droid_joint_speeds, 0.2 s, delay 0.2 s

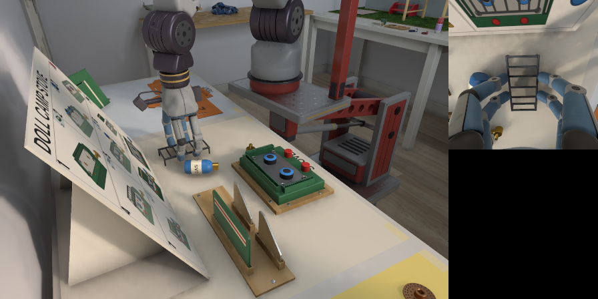R joints -22 28 123 0 29 119, 723 166 23, -1 0 -100, -14 -99 0, 47, tips 18 -32 146, 18 32 146, -18 32 146, -18 -32 146. Torso joints 329. Base. Camera 985 760 393, -46 -73 -51, -84 55 -4

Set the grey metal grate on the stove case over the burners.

[-0.30, -0.25, -0.04, -0.01, 0.29, -0.88, 0.74, 0.000, 0.000, 0.000, 0.000, 0.000, 0.000, 0.000, 0.000, 0.000, 0.000, 0.000, 0.000, 0.000, 0.000, 0.000, 0.00]
